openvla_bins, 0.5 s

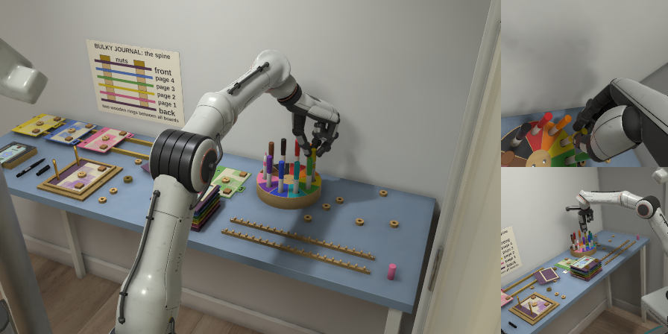R 174 -49 1374, 5 85 52, 93 -23 29, 3, tips 22 52 176, 34 73 177, 9 79 178, -14 61 80, -31 60 72. Base. Camera 811, 0 -86 -52

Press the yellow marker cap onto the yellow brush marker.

128 136 133 128 128 128 0 127 128 128 129 129 129 128 128 128 128 128 128 128 128 128 128 128 128
